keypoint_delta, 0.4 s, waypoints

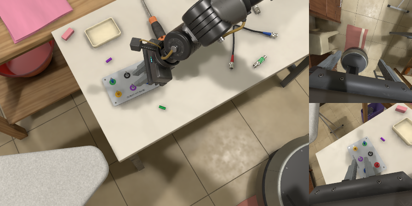R -65 785 326, -57 82 -10, -16 0 99, 22. L 300 724 -232, 0 100 0, -49 0 87, 110. Camera 1671, -2 95 30, 100 2 0

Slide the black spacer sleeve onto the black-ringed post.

R530505513501501501501501501 L500500500
